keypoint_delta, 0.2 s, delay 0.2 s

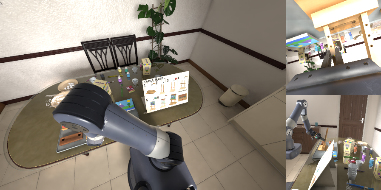R -302 628 317, -28 50 82, -95 0 -32, 15. Base. Camera 769, 0 78 63, 100 0 0

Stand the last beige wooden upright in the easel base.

R500500500516499505484499494 B500500500
